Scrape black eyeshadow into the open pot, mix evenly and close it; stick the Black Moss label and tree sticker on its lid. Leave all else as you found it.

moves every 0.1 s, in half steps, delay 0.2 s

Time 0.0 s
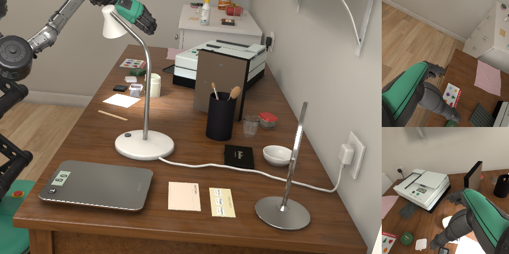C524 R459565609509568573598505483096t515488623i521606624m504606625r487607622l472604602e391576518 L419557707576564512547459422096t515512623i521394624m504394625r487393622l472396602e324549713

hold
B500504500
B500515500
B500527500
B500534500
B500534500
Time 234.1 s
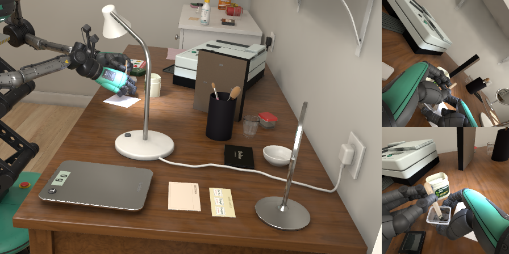C524 R450625613523571567595498470032t515521624i524567625m507568625r490543556l478542551e360596523 L450603616551510414414499449000t515458624i524446625m507447625r489457556l478458551e332600688

Li499508497
hold
hold
hold
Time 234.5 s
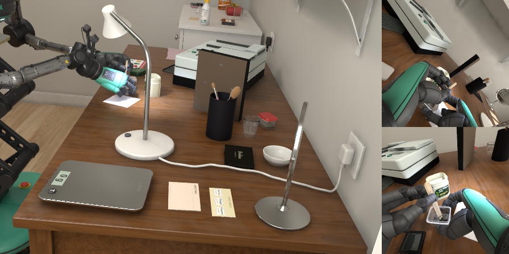C524 R450625613523571567595498470032t515521624i524567625m507568625r490543556l478542551e360596523 L450603616551510414414499449000t515458624i524446625m507447625r489457556l478458551e332600688

Li498506498
hold
hold
hold
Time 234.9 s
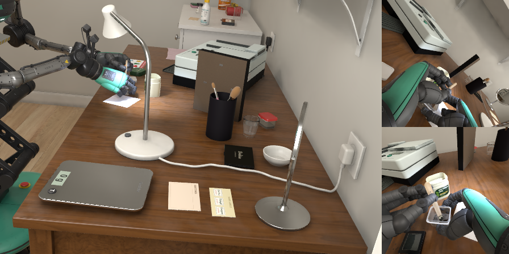C524 R450625613523571567595498470032t515521624i524567625m507568625r490543556l478542551e360596523 L450603616551510414414499449000t515458624i524446625m507447625r489457556l478458551e332600688

L500500500496500502500
L499502497493500508500e510494515
L499504497492500509500
L499502497493500508500
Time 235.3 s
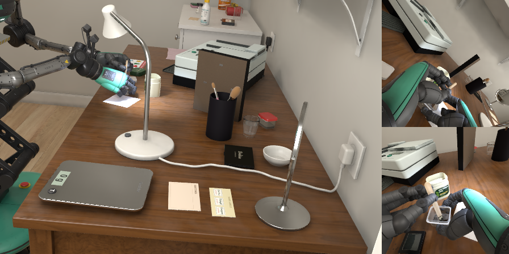C524 R450625613523571567595498470032t515521624i524567625m507568625r490543556l478542551e360596523 L450603616551509414414498449000t515458624i524446625m507447625r489457556l478458551e332600688

L498500499499500506500
L497498501504500505500
L498498503507500500500
L501496505508500493500
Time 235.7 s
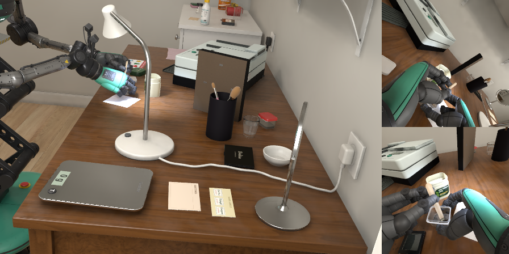C524 R450625613523571567595498470032t515521624i524567625m507568625r490543556l478542551e360596523 L450604615550509414414491449000t515458624i524446625m507447625r489457556l478458551e334599691

L504496505509502492500
L505498503509502492500i498508497
L504498505510500490500
L502496504512500491500
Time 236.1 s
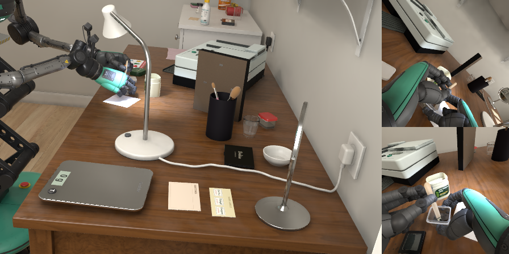C524 R450625613523571567595498470032t515521624i524567625m507568625r490543556l478542551e360596523 L450604616550513414414498449000t515458624i524446625m507447625r489457556l478458551e335598693

L501496505511500493500
L503498506511500493500
hold
L502502501
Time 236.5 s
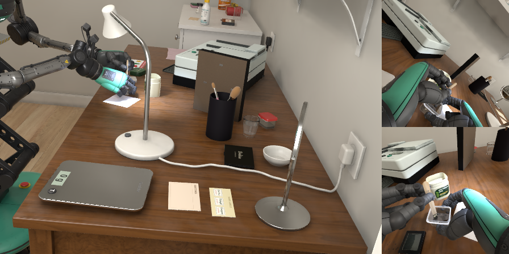C524 R450625613523571567595498470032t515521624i524567625m507568625r490543556l478542551e360596523 L451603617551516416414507449000t515458624i524446625m507447625r489457556l478458551e335598692

hold
hold
hold
hold
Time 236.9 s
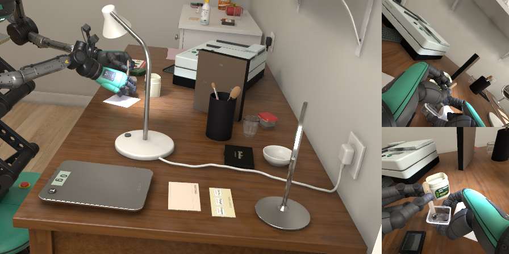C524 R450625613523571567595498470032t515521624i524567625m507568625r490543556l478542551e360596523 L451604618551518416414510450000t515458624i524446625m507447625r489457556l478458551e335598692

hold
hold
hold
hold
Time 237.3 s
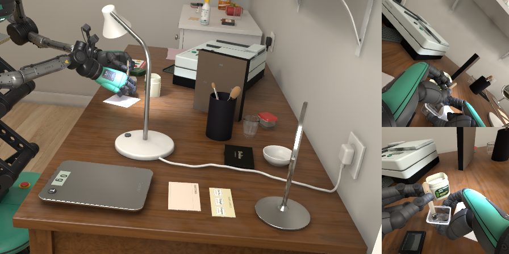C524 R450625613523571567595498470032t515521624i524567625m507568625r490543556l478542551e360596523 L451604618551518416414510450000t515458624i524446625m507447625r489457556l478458551e335598692

hold
hold
L500502500
hold
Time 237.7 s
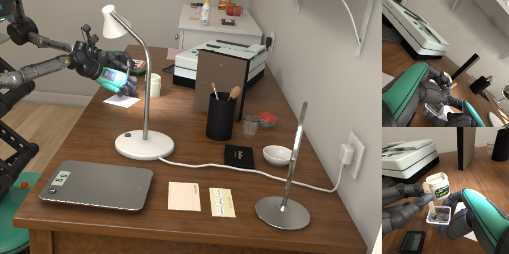C524 R450625613523571567595498470032t515521624i524567625m507568625r490543556l478542551e360596523 L451604618551518416414510450000t515458624i524446625m507447625r489457556l478458551e335598692

L500502500
hold
hold
hold
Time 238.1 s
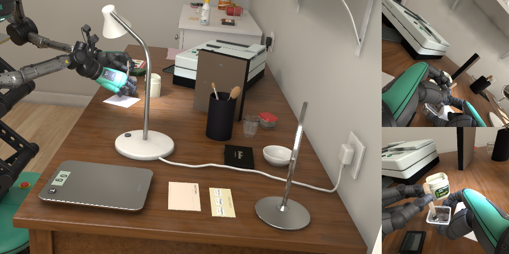C524 R450625613523571567595498470032t515521624i524567625m507568625r490543556l478542551e360596523 L451604618551518416414510450000t515458624i524446625m507447625r489457556l478458551e334599692

hold
L498502499
hold
hold
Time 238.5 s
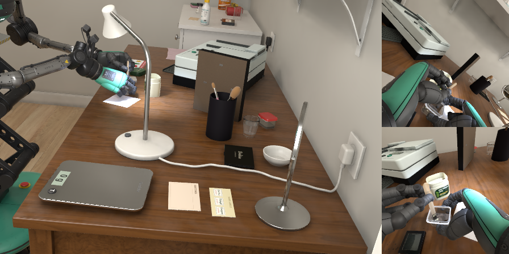C524 R450625613523571567595498470032t515521624i524567625m507568625r490543556l478542551e360596523 L451604618551518416414510450000t515458624i524446625m507447625r489457556l478458551e334599691

hold
hold
hold
hold
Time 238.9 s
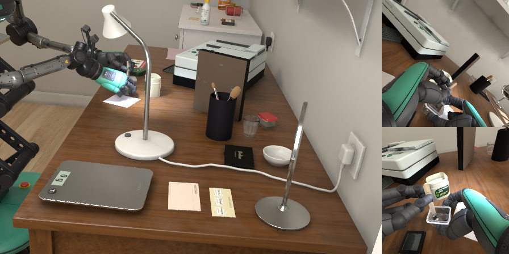C524 R450626613523571567595498470032t515521624i524567625m507568625r490543556l478542551e360596523 L451604618551518416414510450000t515458624i524446625m507447625r489457556l478458551e334599691

hold
hold
hold
hold
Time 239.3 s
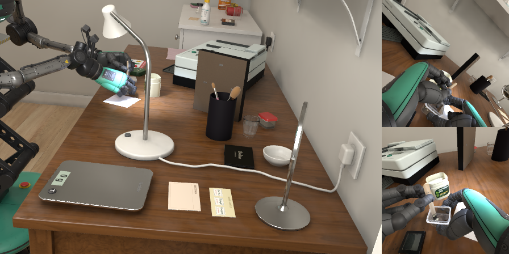C524 R450626613523571567595498470032t515521624i524567625m507568625r490543556l478542551e360596523 L451604618551518416414510450000t515458624i524446625m507447625r489457556l478458551e334599691

hold
hold
hold
hold
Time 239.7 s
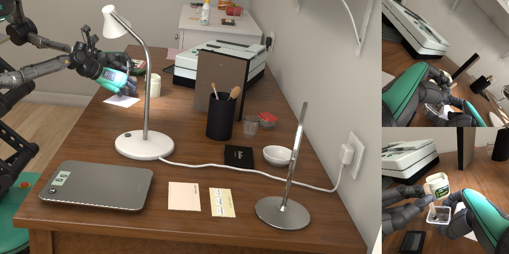C524 R450625613523571567595498470032t515521624i524567625m507568625r490543556l478542551e360596523 L451604618551518416414510450000t515458624i524446625m507447625r489457556l478458551e334599691

hold
hold
hold
hold
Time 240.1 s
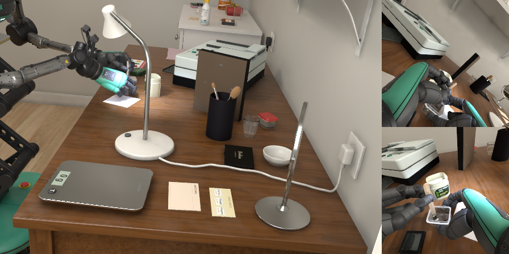C524 R450625613523571567595498470032t515521624i524567625m507568625r490543556l478542551e360596523 L451604618551518416414510450000t515458624i524446625m507447625r489457556l478458551e334599691

hold
hold
hold
hold
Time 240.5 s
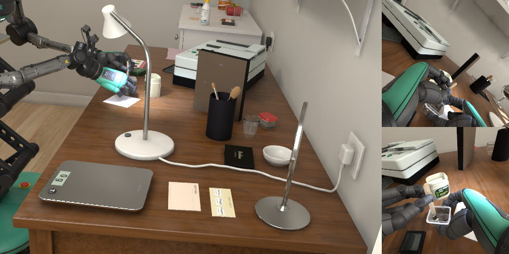C524 R450625613523571567595498470032t515521624i524567625m507568625r490543556l478542551e360596523 L451604618551518416414510450000t515458624i524446625m507447625r489457556l478458551e334599691

hold
hold
hold
hold
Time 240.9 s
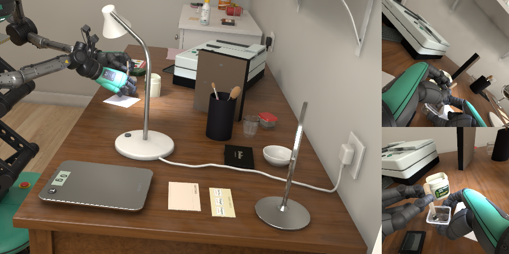C524 R450625613523571567595498470032t515521624i524567625m507568625r490543556l478542551e360596523 L451604618551518416414510450000t515458624i524446625m507447625r489457556l478458551e334599691

hold
hold
hold
hold
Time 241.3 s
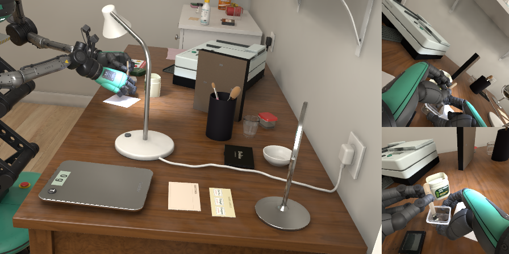C524 R450625613523571567595498470032t515521624i524567625m507568625r490543556l478542551e360596523 L451604618551518416414510450000t515458624i524446625m507447625r489457556l478458551e334599691

hold
hold
hold
hold
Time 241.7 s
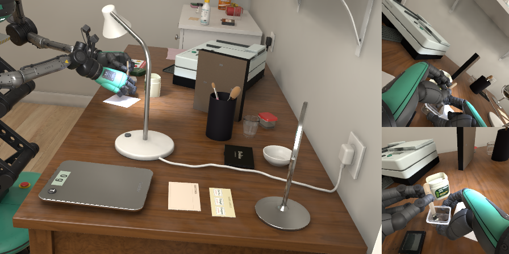C524 R450625613523571567595498470032t515521624i524567625m507568625r490543556l478542551e360596523 L451604618551518416414510450000t515458624i524446625m507447625r489457556l478458551e334599691

hold
hold
hold
hold
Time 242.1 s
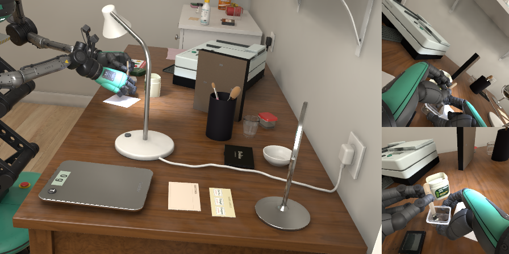C524 R450625613523571567595498470032t515521624i524567625m507568625r490543556l478542551e360596523 L451604618551518416414510450000t515458624i524446625m507447625r489457556l478458551e334599691

hold
hold
hold
hold
